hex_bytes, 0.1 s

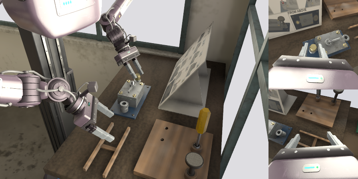R -81 526 511, 68 73 6, 9 0 -100, 98. L 15 557 868, 50 73 -47, -69 0 -73, 35. Base. Camera 1463, 0 60 80, 100 0 0

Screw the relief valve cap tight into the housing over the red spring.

8008008008008008001B27F98098017F76ED7FBADF800800800
